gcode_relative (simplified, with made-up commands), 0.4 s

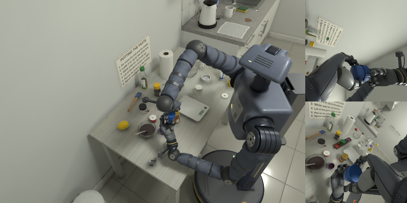R 455 3 1081, 0 0 -100, -31 -95 0, 69, tips 15 4 124, 24 88 126, 6 89 125, -10 40 62, -21 39 57. L 458 2 1044, -28 -25 93, -67 75 0, 43, tips 14 -17 124, 24 -74 125, 6 -74 125, -10 -43 56, -22 -42 50. Base. Camera 441 720 1957, 9 -67 -73, -100 -6 -7

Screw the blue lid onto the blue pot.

T1 G91 G1 X-0.6 Y-0.9 Z0.0 A0.0 B0.1 C35.1 S68.3
T1 M100 (ring) 0.0 0.0 2.1
T1 M100 (little) -0.5 -0.5 2.4
T2 G91 G1 X0.0 Y0.0 Z0.0 A0.0 B0.0 C0.0 S27.5
